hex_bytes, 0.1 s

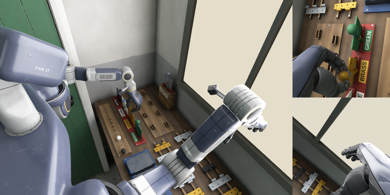R 314 491 378, 0 100 0, 83 0 55, 96, tips 15 -12 123, 21 106 124, 4 106 125, -13 107 122, -28 104 102. L -93 759 765, -38 91 15, -85 -41 33, 19, tips 15 -29 124, 24 -62 126, 6 -63 125, -10 -43 56, -22 -42 51. Base. Camera 1749, 0 66 75, 100 0 0

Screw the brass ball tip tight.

8008008008008008000008008008008008008008008008008008008008008008008108097F97FC6E1A7CF50800800800800800800800800800800800800800800800800800800
